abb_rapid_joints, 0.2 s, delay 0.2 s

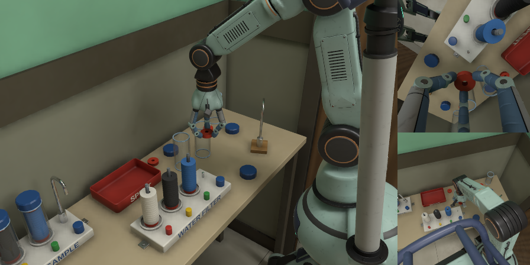R joints 7 0 120 1 51 4, 352 -46 1009, 0 -1 -100, 98 -19 0, 34, tips 0 -23 147, 22 13 146, -22 13 146. Torso joints 243. Base. Camera 66 868 1619, 27 -80 -54, -95 -31 -2
MoveAbsJ [7.1,-0.1,120.3,1.0,50.6,3.5], vmax, fine, tool0;
g_MoveTo 33.6;
Set_thumb [0.0,-22.9,146.6];
Set_index [22.1,13.1,146.3];
Set_middle [-22.3,12.9,146.3];
Set_torso [243.4];
Set_base [0.0,0.0,0.0];

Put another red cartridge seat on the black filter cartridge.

MoveAbsJ [-7.1,2.0,113.5,-1.5,55.1,21.3], vmax, fine, tool0;
g_MoveTo 18.7;
Set_thumb [0.0,-18.0,144.9];
Set_index [15.4,8.7,143.7];
Set_middle [-16.8,10.0,144.3];
